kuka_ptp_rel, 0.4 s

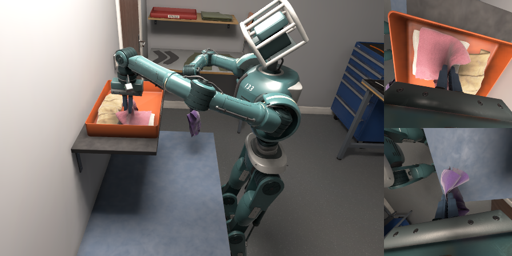R joints 80 54 -79 128 -82 99 -16, 309 -189 301, -21 0 -98, 98 0 -21, 3. L joints 113 14 -103 50 -70 97 -54, 594 131 469, 5 1 -100, 100 1 5, 6. Torso joints 492. Base. Camera 389 1068 1028, -4 -83 -56, -100 1 6

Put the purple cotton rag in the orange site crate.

R: PTP_REL {A1 -0.01, A2 0.05, A3 0.00, A4 0.00, A5 -0.01, A6 -0.01, A7 -0.05}
R: GRIP(1.5)
L: PTP_REL {A1 -3.03, A2 -4.90, A3 -0.49, A4 -10.54, A5 0.15, A6 2.38, A7 -5.35}
L: GRIP(5.2)
